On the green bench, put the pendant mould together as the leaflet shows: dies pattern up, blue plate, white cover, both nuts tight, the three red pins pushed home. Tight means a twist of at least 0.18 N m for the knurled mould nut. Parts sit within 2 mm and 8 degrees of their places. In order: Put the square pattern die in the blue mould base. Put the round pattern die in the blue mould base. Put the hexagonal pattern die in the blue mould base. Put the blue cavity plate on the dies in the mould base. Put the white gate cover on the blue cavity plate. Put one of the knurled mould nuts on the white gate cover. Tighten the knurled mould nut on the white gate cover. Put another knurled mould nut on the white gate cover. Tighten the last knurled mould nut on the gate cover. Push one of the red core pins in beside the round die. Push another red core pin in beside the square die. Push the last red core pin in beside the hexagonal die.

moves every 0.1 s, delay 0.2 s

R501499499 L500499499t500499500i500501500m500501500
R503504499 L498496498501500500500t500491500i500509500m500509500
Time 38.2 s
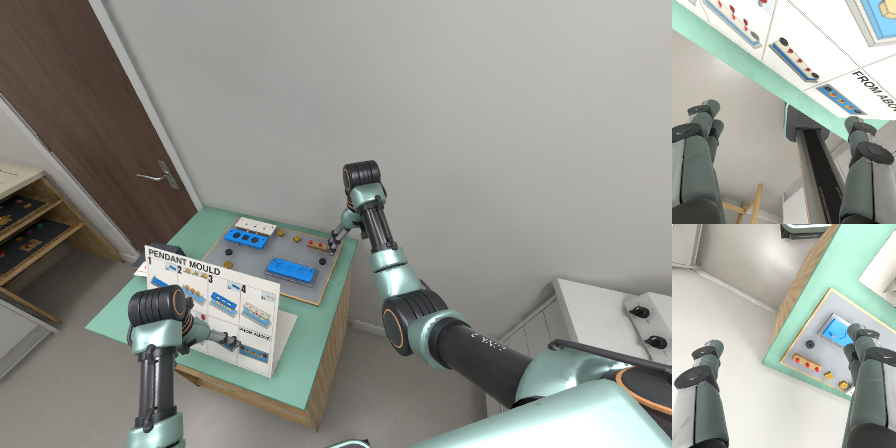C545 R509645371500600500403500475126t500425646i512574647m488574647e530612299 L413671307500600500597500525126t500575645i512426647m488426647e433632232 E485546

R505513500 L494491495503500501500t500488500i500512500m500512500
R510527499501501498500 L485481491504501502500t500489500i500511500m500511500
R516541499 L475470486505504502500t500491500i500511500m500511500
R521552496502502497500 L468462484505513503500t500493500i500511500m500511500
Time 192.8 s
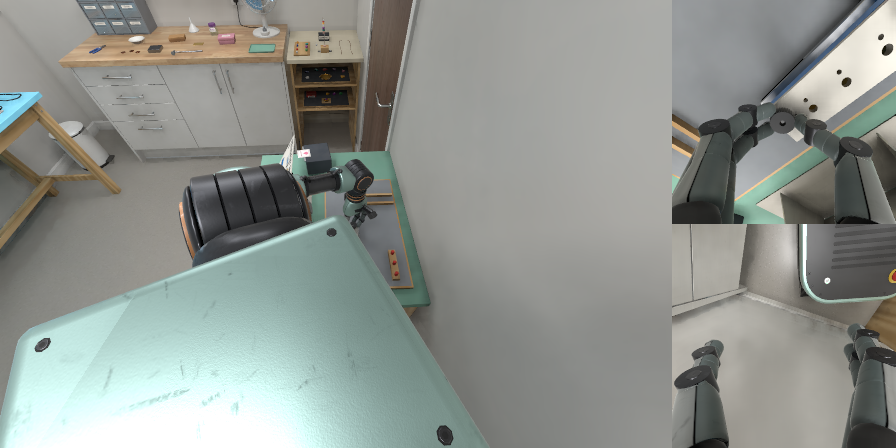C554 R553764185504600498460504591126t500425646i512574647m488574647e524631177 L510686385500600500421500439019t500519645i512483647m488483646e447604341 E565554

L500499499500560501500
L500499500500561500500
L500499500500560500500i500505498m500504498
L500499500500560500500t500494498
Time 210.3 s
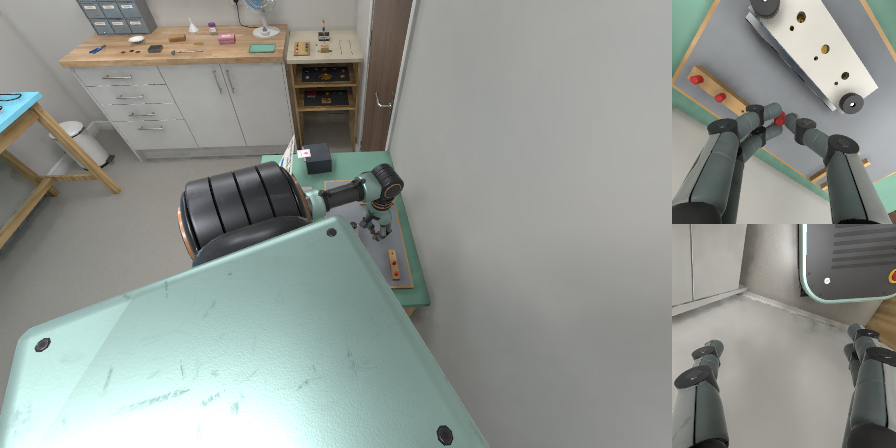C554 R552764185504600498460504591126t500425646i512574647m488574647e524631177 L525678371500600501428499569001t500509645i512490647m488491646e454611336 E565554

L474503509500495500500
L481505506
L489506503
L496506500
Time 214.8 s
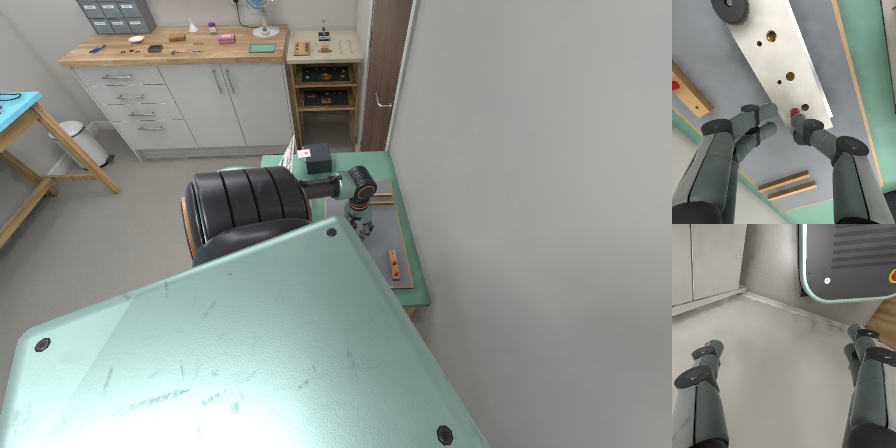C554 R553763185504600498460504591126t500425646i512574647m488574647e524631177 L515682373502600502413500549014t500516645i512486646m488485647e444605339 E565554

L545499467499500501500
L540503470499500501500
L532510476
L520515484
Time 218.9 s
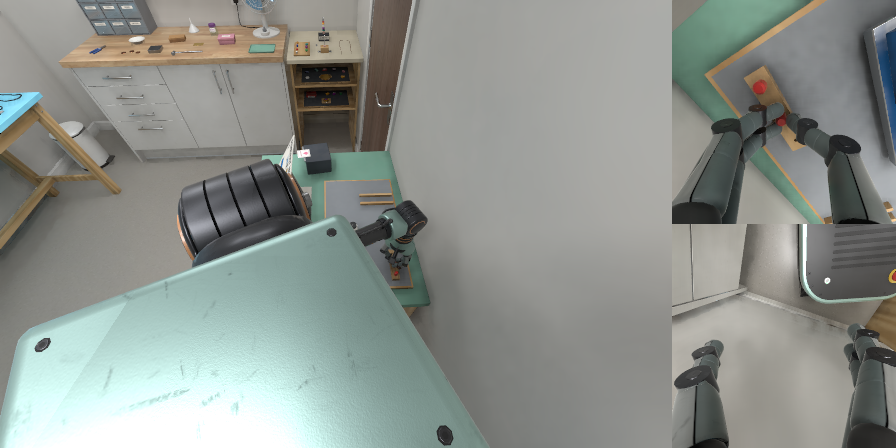C554 R552764186504600498460504591126t500425646i512574647m488574647e524631177 L543694353500600500413500550003t500511646i512492647m488491647e473626316 E565554

hold
hold
L499498500
L499492500
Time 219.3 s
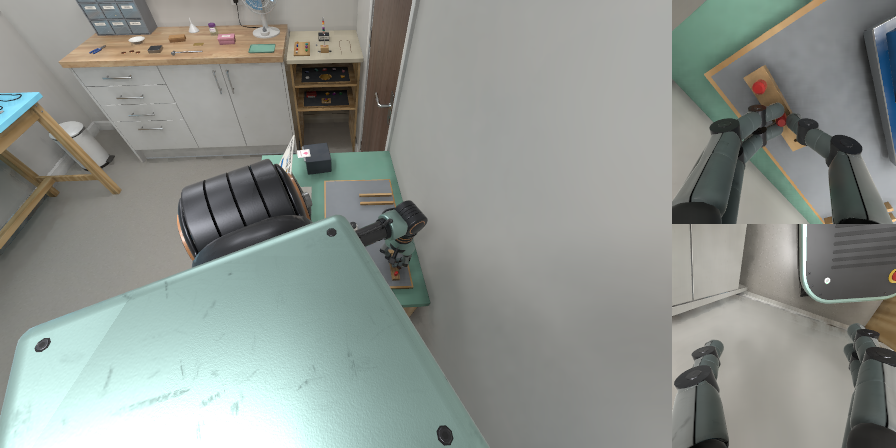C554 R552764186504600498460504591126t500425646i512574647m488574647e524631177 L543694353500600500413500550002t500511645i512492646m488492647e473626315 E565554

L498482500
L493468502
L486458505t500496499
L471467511m500504499
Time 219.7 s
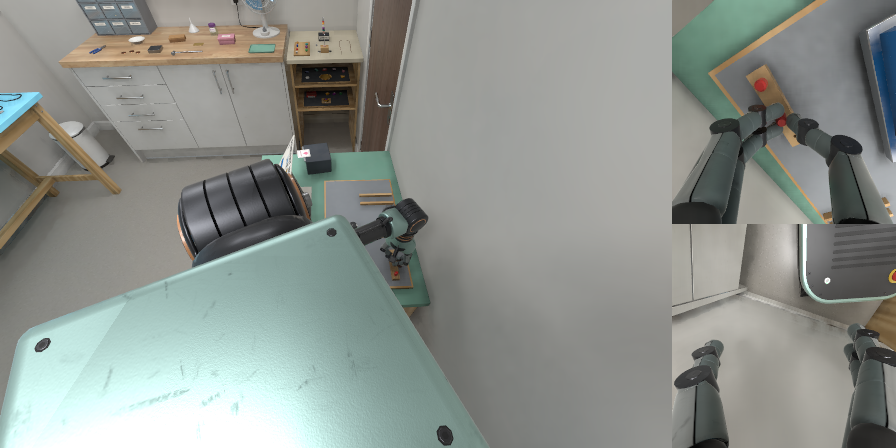C554 R552764186504600498460504591126t500425646i512574647m488574647e523631177 L543691353500600500413500550002t500511645i512492646m488492647e472626316 E565554

L457482516i500503499m500505499
L451494519
L453498518500499500500m500505498
L457499517t500496498
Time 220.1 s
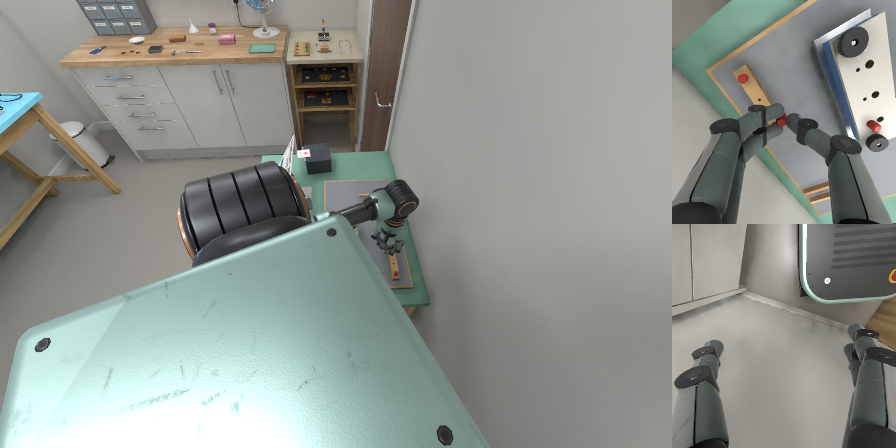C554 R552764186504600498459504591126t500425646i512574647m488574647e523631177 L532678358500600500413500550002t500511645i512492646m488492647e458619327 E565554

L464500514
L472502510
L479505507
L487507504
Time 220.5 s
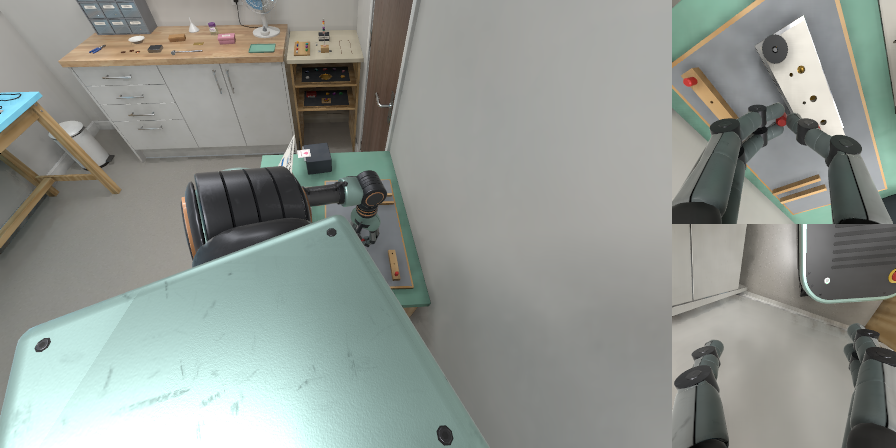C554 R553763185504600498460504591126t500425646i512574647m488574647e524631177 L515678365500600500413500549001t500511645i512492646m488493647e441603338 E565554

L494507502
L498504500
L500502499
hold
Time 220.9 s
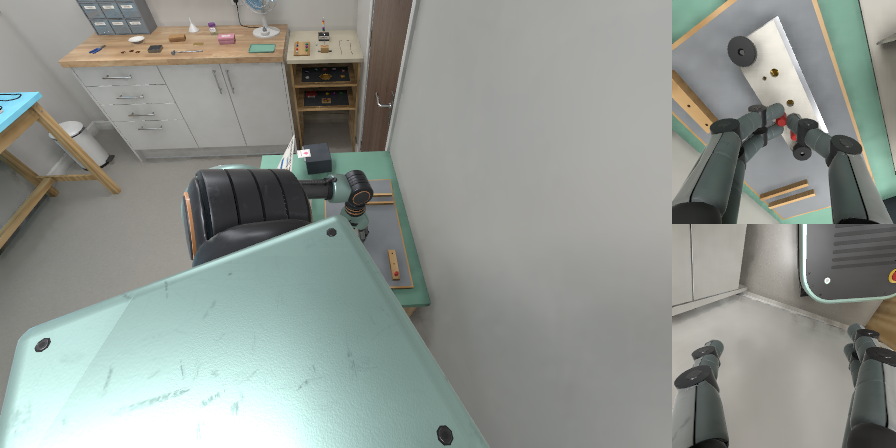C554 R553764185504600498460504591126t500425646i512574647m488574647e524631177 L508681367500600500413500549001t500511645i512492646m488493647e437598341 E565554

hold
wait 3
L500498498
hold
hold
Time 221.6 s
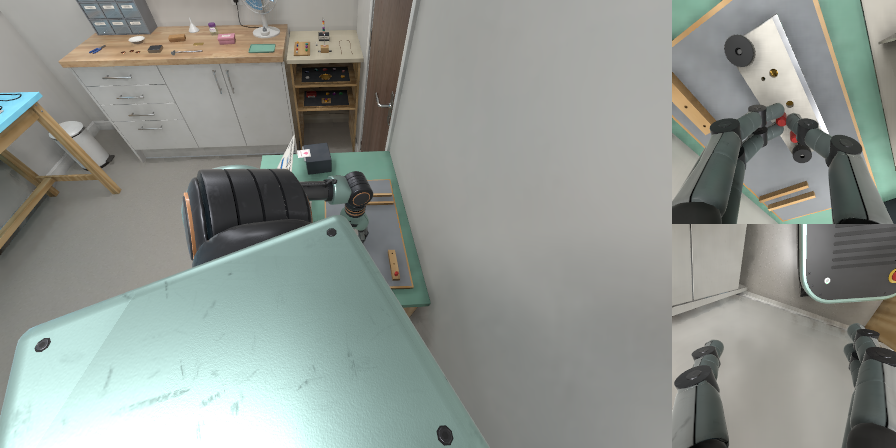C554 R553764185504600498460504591126t500425646i512574647m488574647e524631177 L508682367500600500413500549001t500511645i512492646m488493647e437599340 E565554

hold
L500500498
L500501498
L500503498
L500504498
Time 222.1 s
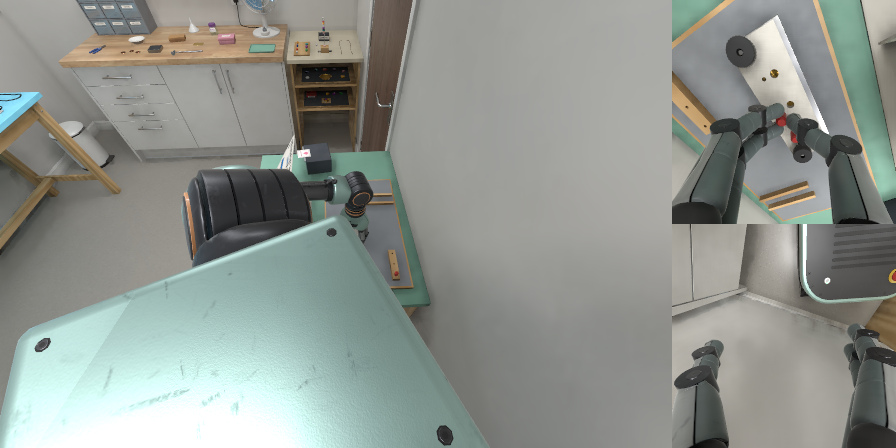C554 R553764185504600498460504591126t500425646i512574647m488574647e524631177 L509681367500600500413500549001t500511645i512492646m488493647e437599340 E565554

L500505498500500501500
L500505498501500502500
L500505498502500503500
L500504498502500503500
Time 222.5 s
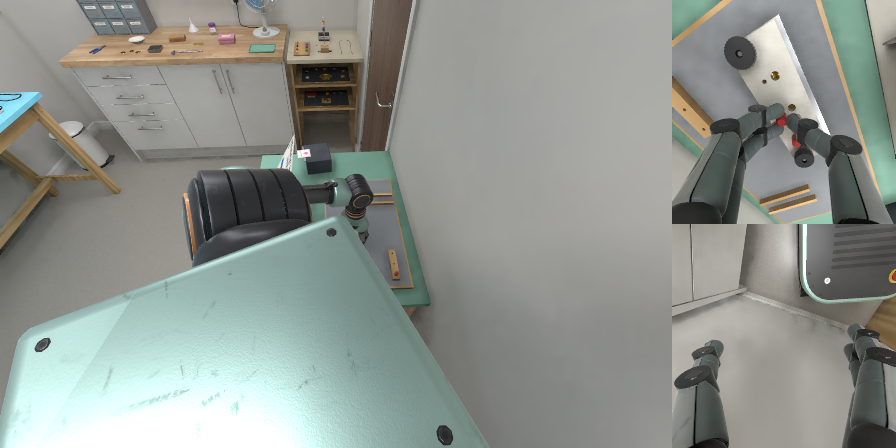C554 R553764185504600498460504591126t500425646i512574647m488574647e524631177 L509684367500600500413500549001t500511645i512492646m488493647e438602338 E565554

L500502499
L500501499501500501500
L499500499
hold
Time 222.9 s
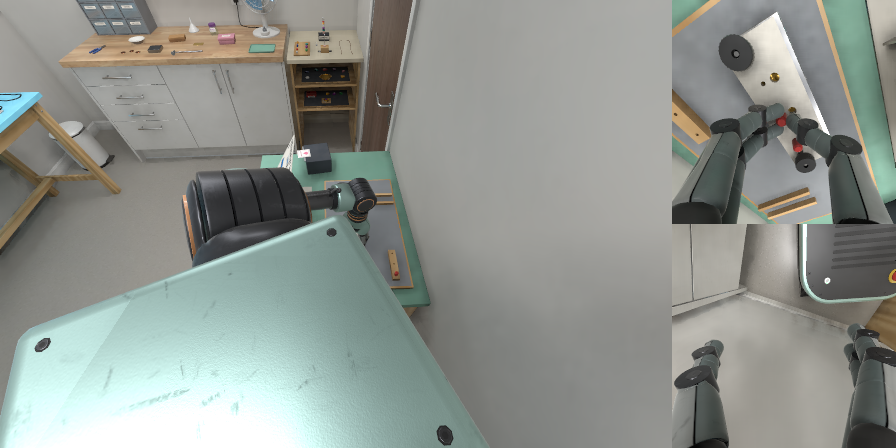C554 R552764185504600498460504591126t500425646i512574647m488574647e524631177 L509685367496600502413496549001t500511645i512492646m488493647e440606335 E565554

hold
hold
Lt500497499i500502499m500503498
Lt500500499i500498500m500499499
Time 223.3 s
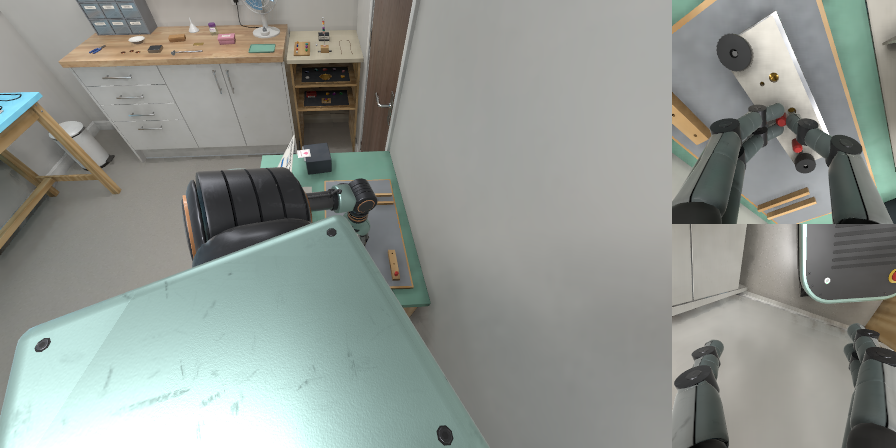C554 R553764185504600498460504591126t500425646i512574647m488574647e524631177 L509686367496600503413495549001t500511645i512492646m488493647e441606335 E565554

Lt500504500i500494500m500494499
Lt500505500i500493500m500493500
Lt500505501i500494500m500493500
Lm500496500
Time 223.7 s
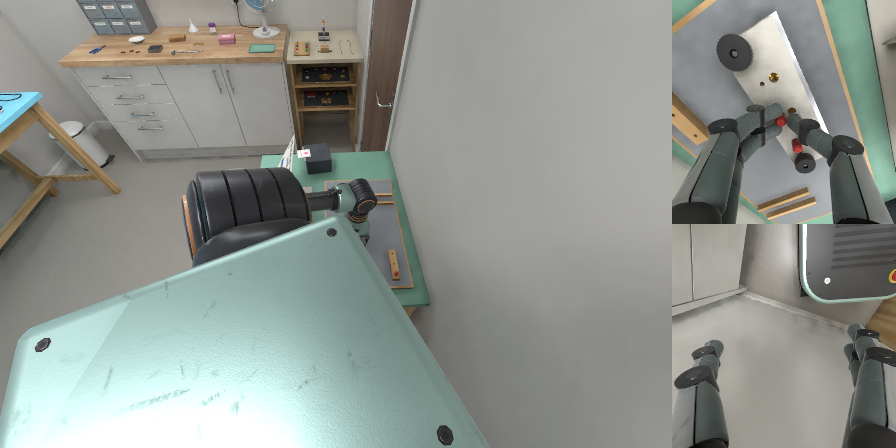C554 R553764185504600498460504591126t500425646i512574647m488574647e524631177 L509686367496600503413495549006t500512645i512489646m488490646e441606335 E565554

Lt500501500i500499500m500499500
hold
L501496498
L503490497
L513487490500497499500
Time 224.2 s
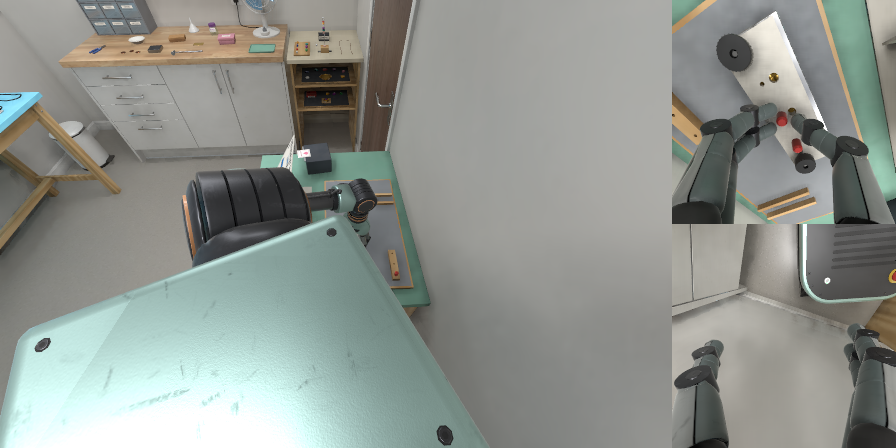C554 R553764185504600498460504591126t500425646i512574647m488574647e524631177 L509686367496600503413495549014t500516645i512485646m488485646e441606335 E565554

L528488479500492499500
L540492470499484499500
L544496468499478498500
L544498468499475498500
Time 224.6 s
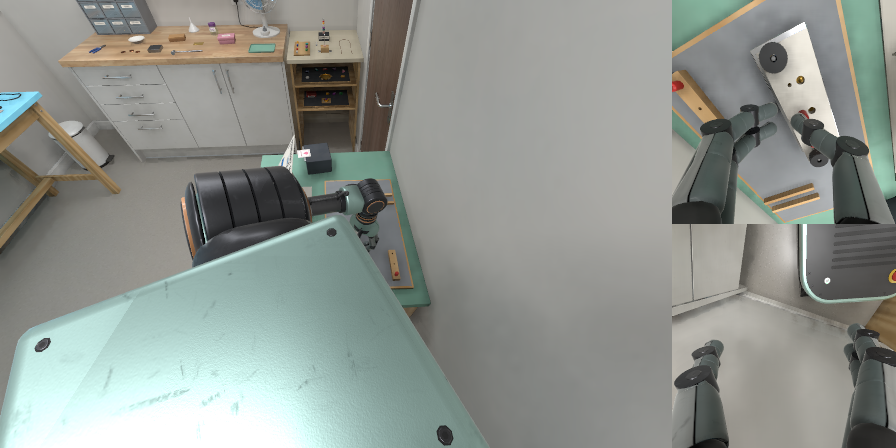C554 R553763185504600498460504591126t500425646i512574647m488574647e524631177 L517682361497600502409496542014t500516645i512485646m488485646e444609333 E565554

L544500467499475498500
L539503471500479498500
L531509476500487498500
L521514484500494499500
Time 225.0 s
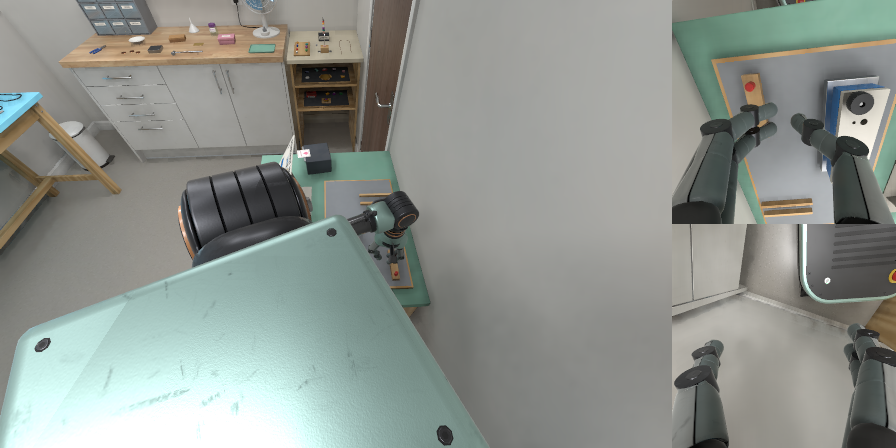C554 R552764186504600498460504591126t500425646i512574647m488574647e524631177 L535681348499600500400499509014t500516645i512485646m488485646e460623319 E565554

L511516492
L502513497
L499507500
hold
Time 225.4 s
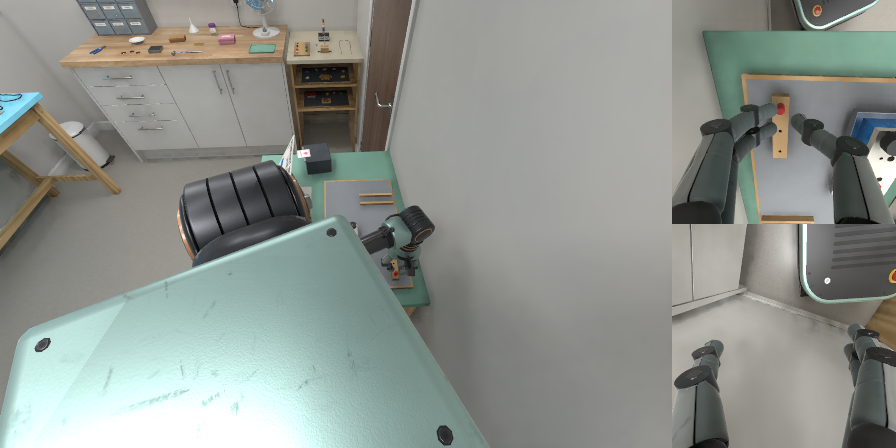C554 R552764186504600498460504591126t500425646i512574647m488574647e523631177 L543687343500600500400500500014t500516645i512485646m488485646e470628309 E565554

L499500499
hold
hold
hold
L500502500
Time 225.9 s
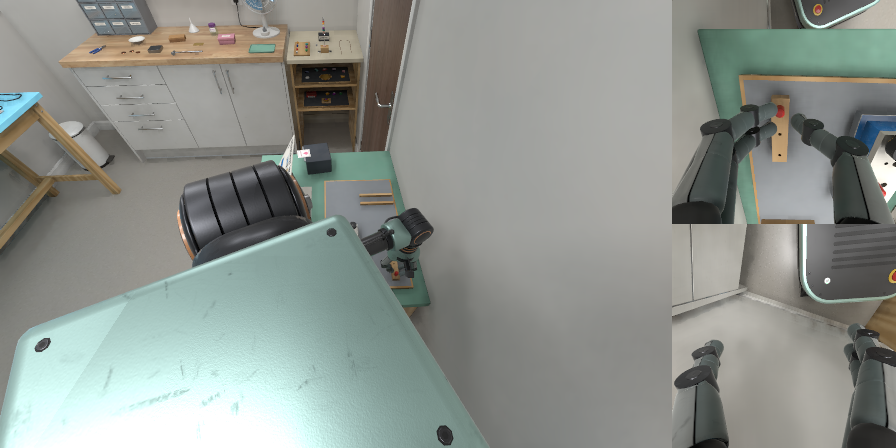C554 R552764186504600498460504591126t500425646i512574647m488574647e524631177 L543689342500600500400500500014t500516645i512485646m488485646e471628309 E565554

L500505500
L500508500501499500500
L499509500
L499508500
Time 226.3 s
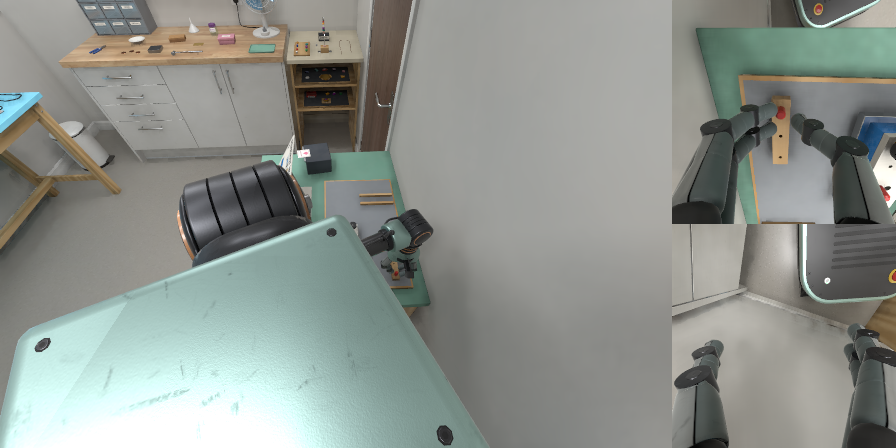C554 R552764186504600498460504591126t500425646i512574647m488574647e524631177 L543690343500600500400500500014t500516645i512485646m488485646e471628308 E565554

L499505500
hold
L499501500
hold
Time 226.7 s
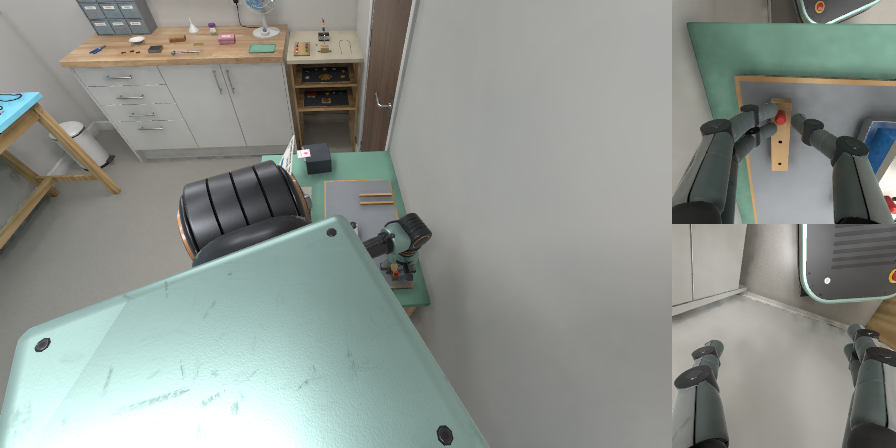C554 R552764186504600498460504591126t500425646i512574647m488574647e524631177 L543694343500600500400500499014t500516645i512485646m488485646e472628308 E565554

hold
hold
Lt500496500i500504500m500504500
hold
Lt500496500i500504500m500504500
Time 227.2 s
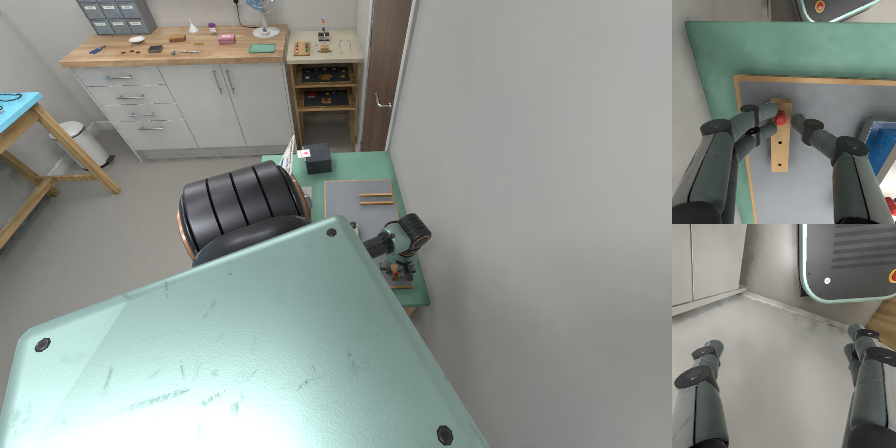C554 R552764186504600498460504591126t500425646i512574647m488574647e524631177 L543694343500600500400500499014t500516645i512485646m488485646e472628307 E565554

L499499499t500496500i500505500m500505500
Lt500496500
Lt500496500i500500501m500505500
Lt500501500i500499500m500505500
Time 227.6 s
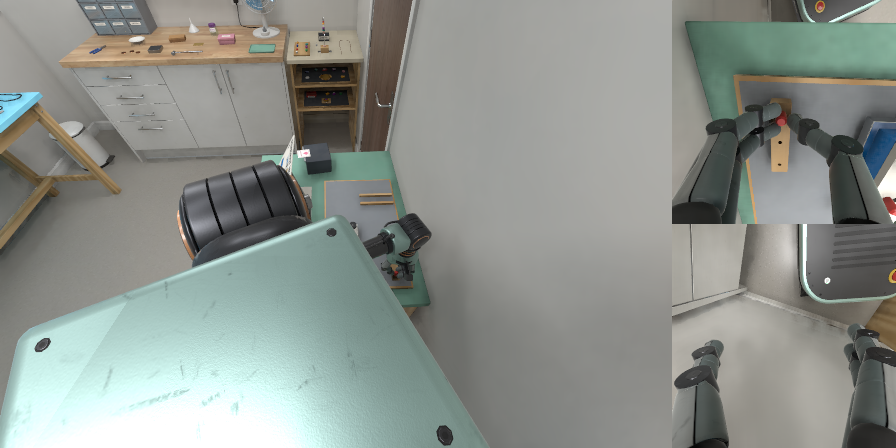C554 R552764186504600498460504591126t500425646i512574647m488574647e524631177 L543694343500600500400500499005t500511645i512489647m488490647e472628307 E565554

Lt500497499i500504499m500502499
Lt500497498i500505498
Lt500495498i500506498
Li500504498
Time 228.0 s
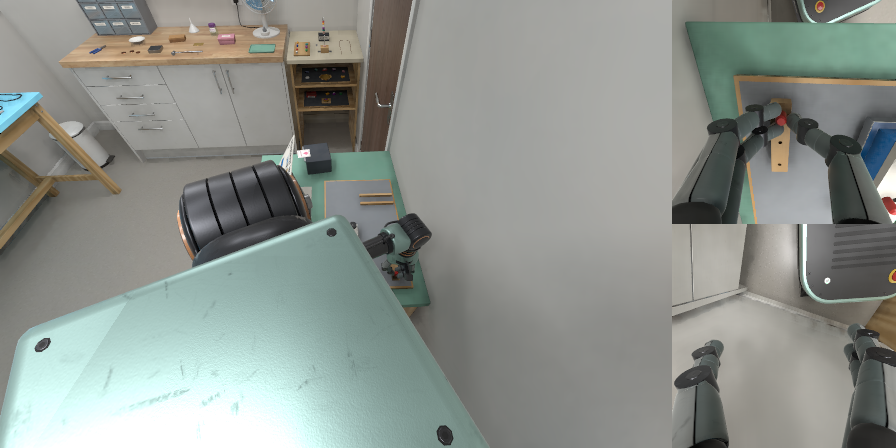C554 R552764186504600498460504591126t500425646i512574647m488574647e524631177 L543694343500600500400500499003t500511646i512490647m488493647e472628307 E565554

hold
Li500504499m500502499
Lt500497499
L499495499
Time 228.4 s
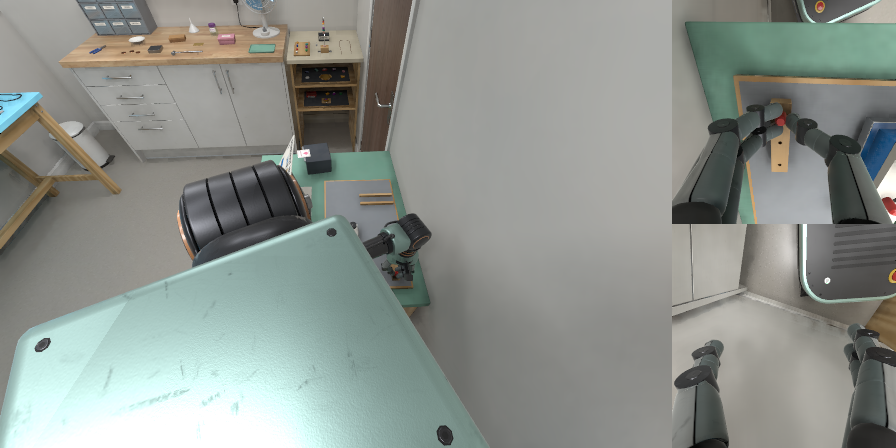C554 R552764186504600498460504591126t500425646i512574647m488574647e524631177 L543694343500600500400500499002t500510645i512490647m488492646e472628307 E565554

L499488499
L496475501500497500500
L490461503500492500500
L478461508500485500500t500496498
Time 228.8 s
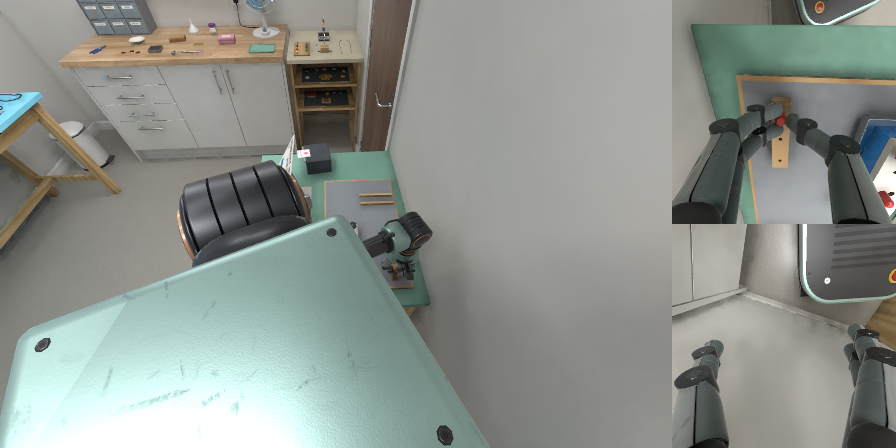C554 R552764186504600498460504591126t500425646i512574647m488574647e524631177 L543691343500600500400500499002t500510645i512490647m488492646e471628308 E565554

L463476513500478500500i500505498
L454489517499474500500
L451496518499474500500t500496499
L454498516499479500500
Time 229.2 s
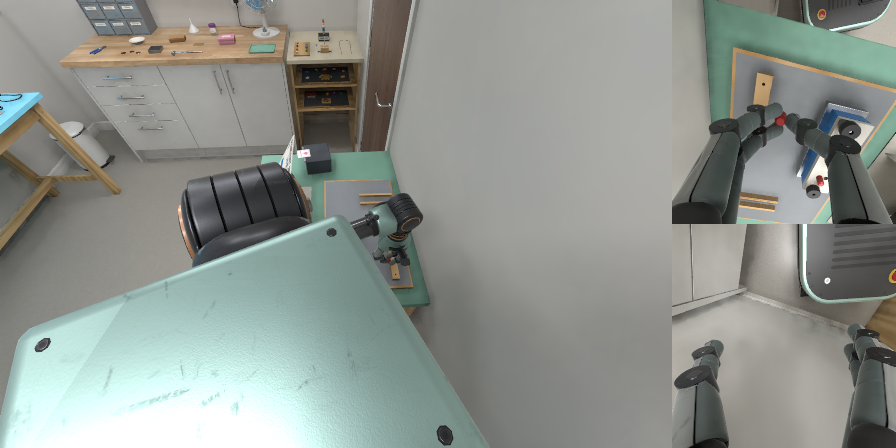C554 R552764186504600498460504591126t500425646i512574647m488574647e523631177 L532678347500600501403501474001t500510645i512490647m488492646e460624316 E565554

L460500514500486501500
L467501511500493501500
L476504508
L484506505
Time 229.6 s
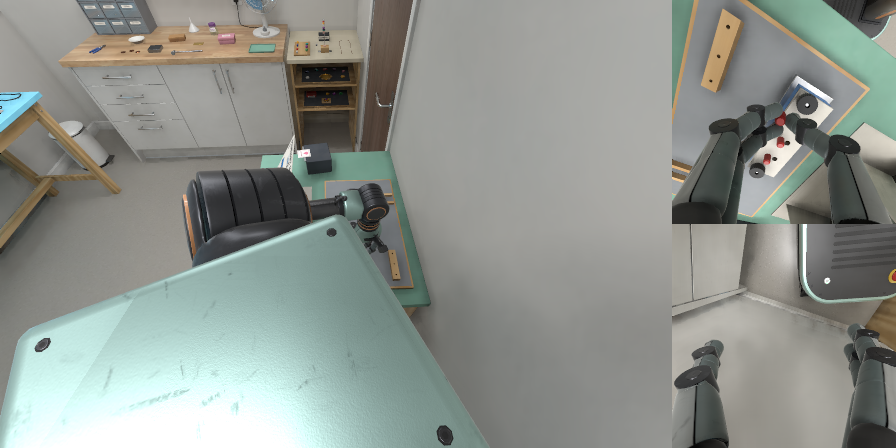C554 R553763185504600498460504591126t500425646i512574647m488574647e524631177 L515678354500600501413500450001t500510645i512490647m488492646e441609331 E565554

L491507502
L496506500
L499503500
hold
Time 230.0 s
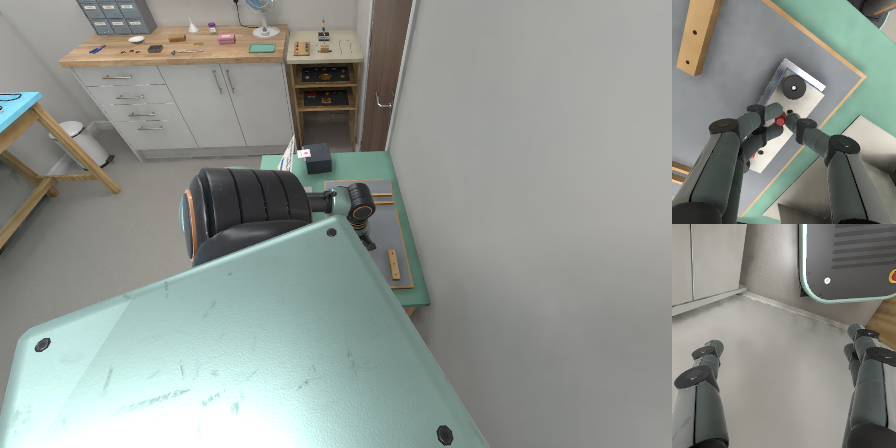C554 R553764185504600498460504591126t500425646i512574647m488574647e524631177 L509681356499600500414500450001t500509645i512490647m488492646e435601336 E565554

L500499499
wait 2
L500500499
L500502498
L500503498
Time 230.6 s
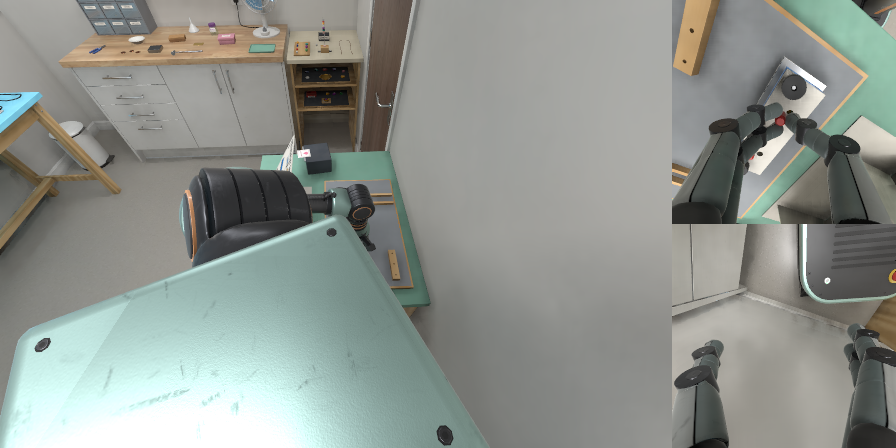C554 R553764186504600498460504591126t500425646i512574647m488574647e524631177 L508681356499600500414500450001t500509645i512490647m488492646e435602335 E565554

L499504499
L499505499
L500505499
L500505499500500501500
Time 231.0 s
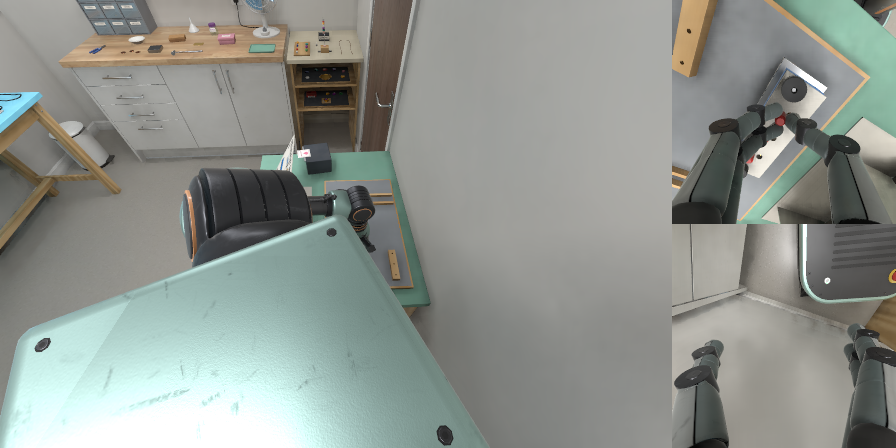C554 R553764186504600498460504591126t500425646i512574647m488574647e524631177 L509683356499600500414500450001t500509645i512490647m488492646e435604334 E565554

L500504499
L500503499
L499501499
hold
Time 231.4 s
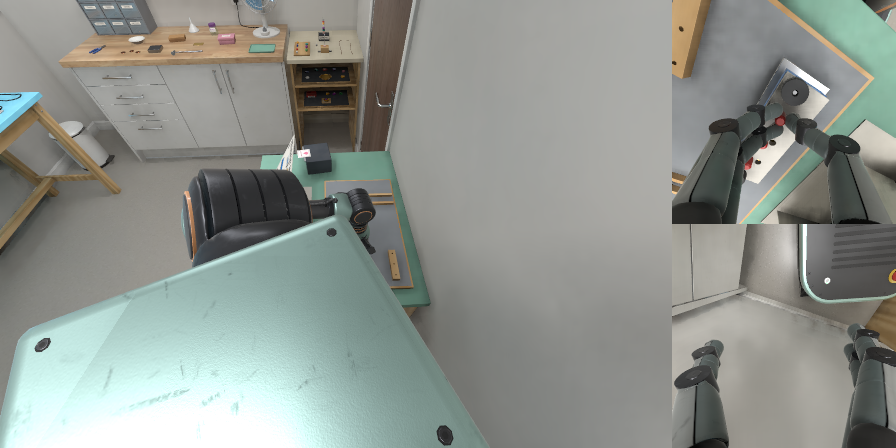C554 R553764186504600498460504591126t500425646i512574647m488574647e524631177 L509685356499600500414499450001t500509645i512490647m488492646e436606332 E565554

hold
hold
Lt500498499i500502499
Lt500500499i500501500m500501500
Lt500502500i500498500m500498500
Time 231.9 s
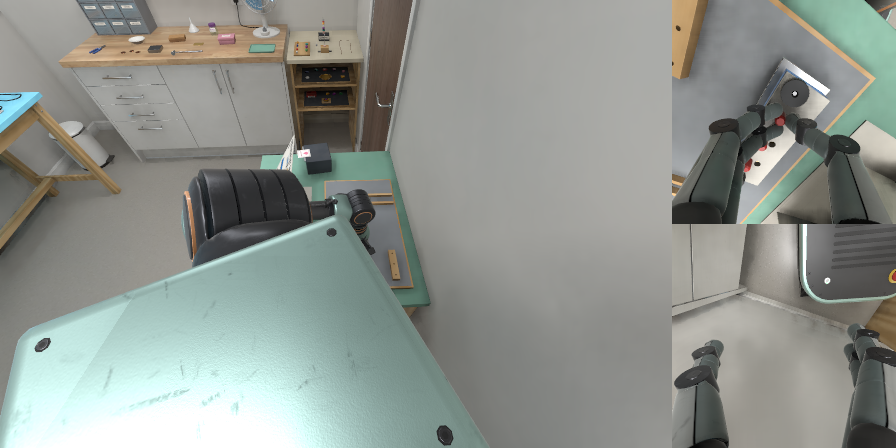C554 R553764186504600498460504591126t500425646i512574647m488574647e524631177 L509686356499600500414499450001t500509645i512490647m488492646e436607331 E565554

Lt500503500i500497500m500497500
Lt500504500i500496500m500495500
Lt500508500i500492500m500491500
Lt500515500i500483499m500481500
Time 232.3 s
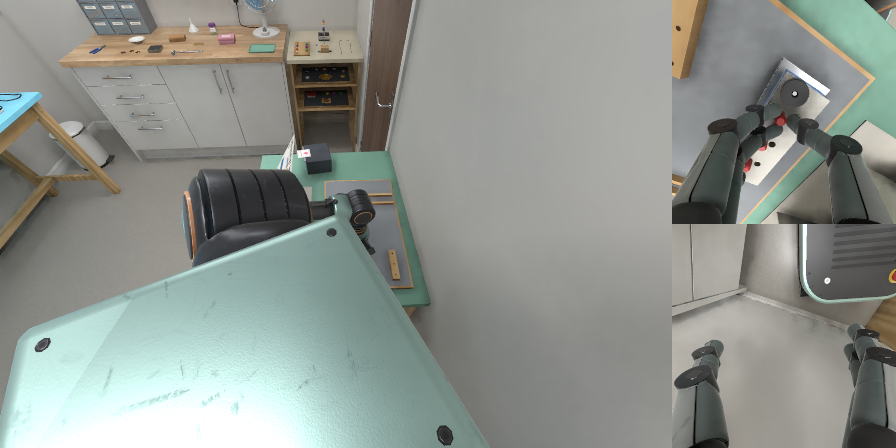C554 R553764186504600498460504591126t500425646i512574647m488574647e524631177 L508686356499600500414499450004t500511645i512489647m488491646e436607331 E565554

Li500482499m500480500
Li500490499m500489500
Lt500503500i500498500m500497500
Lm500502500
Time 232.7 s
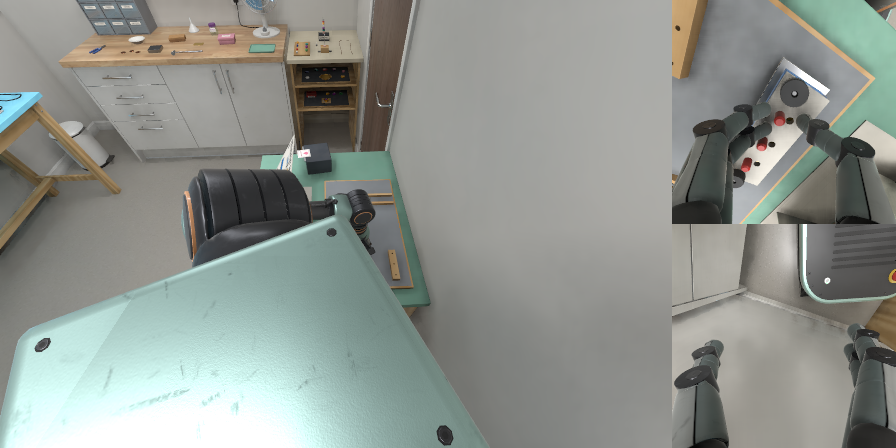C554 R553764186504600498460504591126t500425646i512574647m488574647e524631177 L508686356499600500414499450031t500524646i512475647m488476646e436607331 E565554

Li500502500
L500497499
L500492499i500501500
L500484499
L499475499
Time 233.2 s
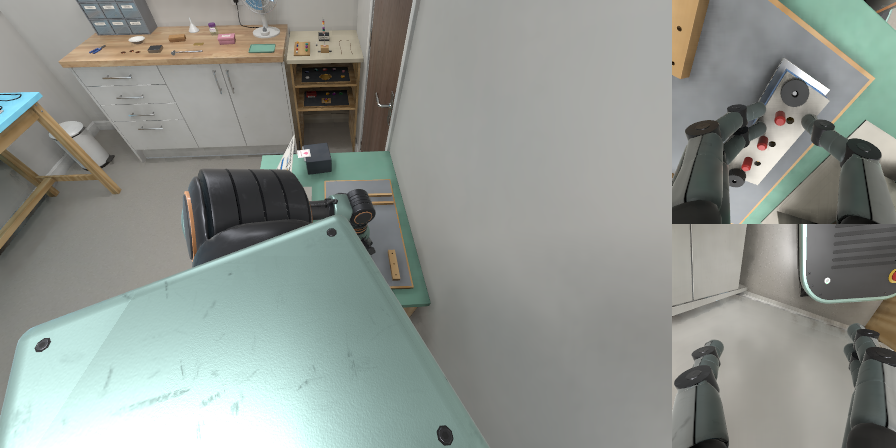C554 R553764186504600498460504591126t500425646i512574647m488574647e524631177 L509685356499600500414499450037t500527646i512473646m488474646e436607332 E565554

L499469500
L499465500
L500466499
L500465499
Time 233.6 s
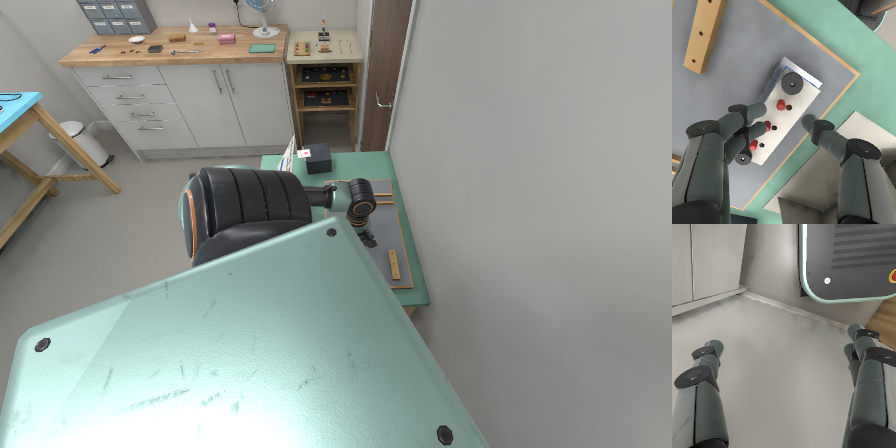C554 R553764186504600498460504591126t500425646i512574647m488574647e524631177 L509675356499600501414499450037t500527646i512474646m488474646e434598339 E565554

L500469499499500501500
L500476499497500502500
L500483499496500502500
L500490499497500501500
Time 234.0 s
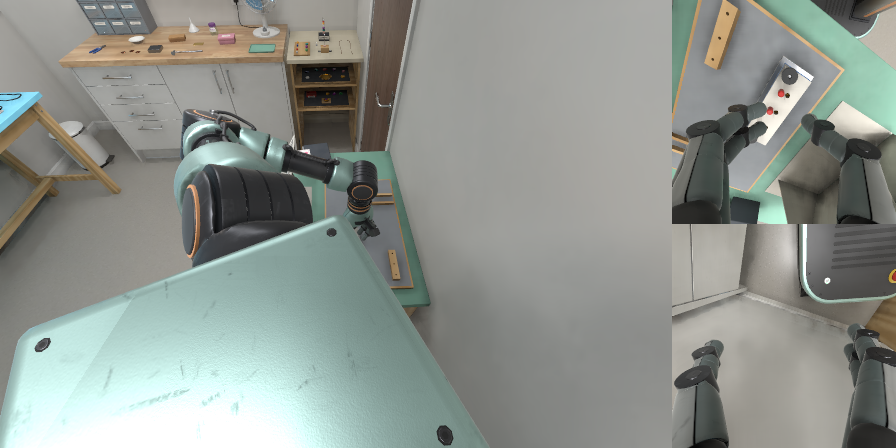C554 R553764185504600498460504591126t500425646i512574647m488574647e524631177 L509662356498600500414498450037t500527646i512474646m488474646e436576354 E565554

hold
L499498499499500500500
hold
hold
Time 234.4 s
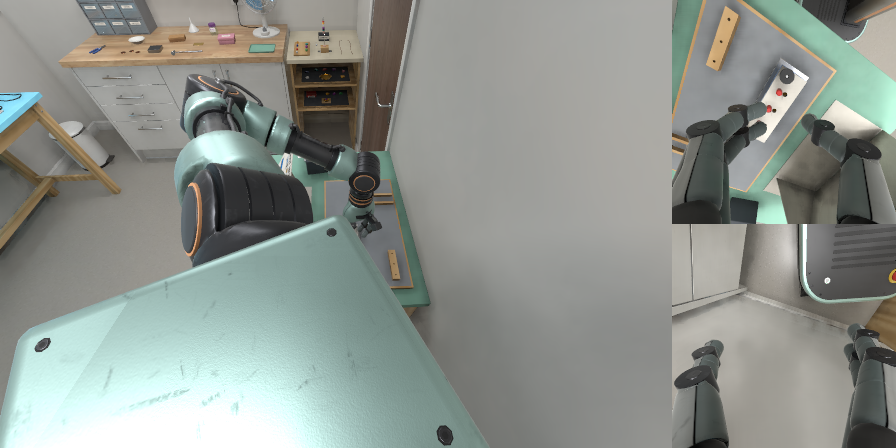C554 R552764185504600498460504591126t500425646i512574647m488574647e524631177 L508659356496600496414495450037t500527646i512474646m488474646e440564359 E565554

hold
hold
hold
hold
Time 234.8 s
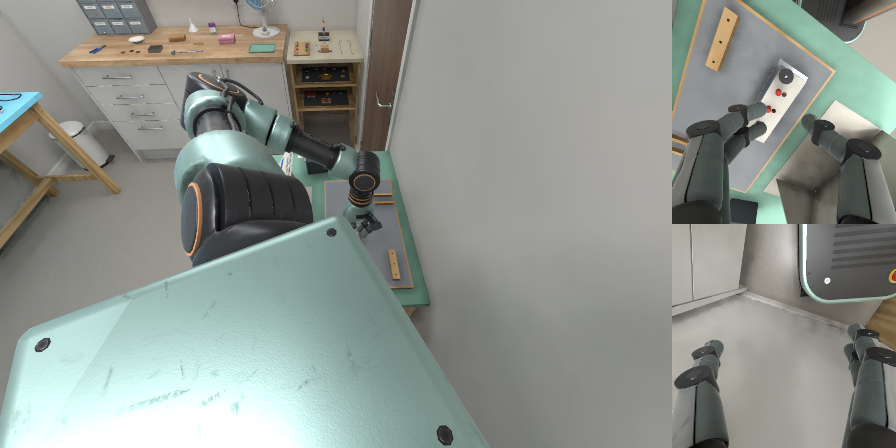C554 R553764185504600498460504591126t500425646i512574647m488574647e524631177 L508658356496600496414494450037t500527646i512474646m488474646e440564359 E565554

hold
hold
hold
hold
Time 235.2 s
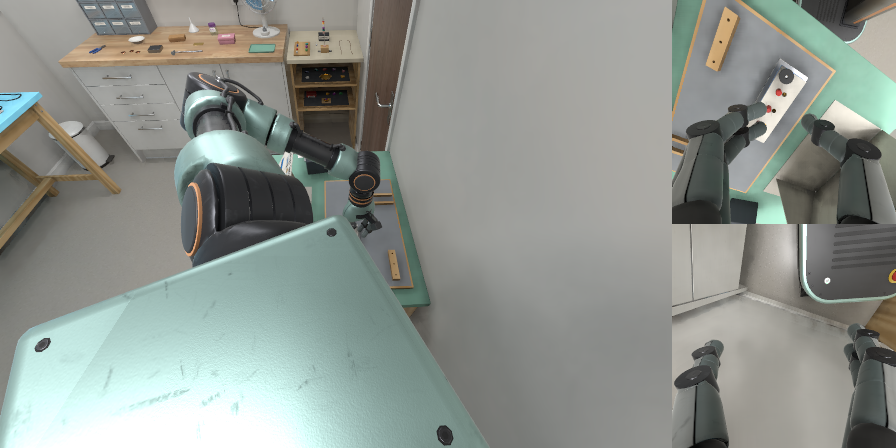C554 R553764185504600498460504591126t500425646i512574647m488574647e524631177 L508658356496600496414494450037t500527646i512474646m488474646e440564359 E565554

done
